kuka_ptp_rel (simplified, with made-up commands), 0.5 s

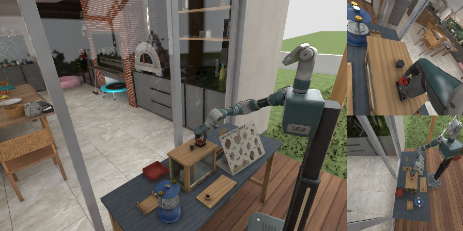R joints 59 16 -71 91 35 -71 44, 578 100 1037, -1 0 -100, 91 42 -1, 11, tips 15 27 124, 15 62 126, 7 45 63, -10 43 56, -22 42 50. Torso joints 858. Base. Camera 178 1203 1803, 43 -79 -43, -89 -46 -5

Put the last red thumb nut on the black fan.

PTP_REL {A1 -0.66, A2 -0.05, A3 -0.25, A4 -0.47, A5 -0.61, A6 0.77, A7 -0.01}
GRIP(0.0)
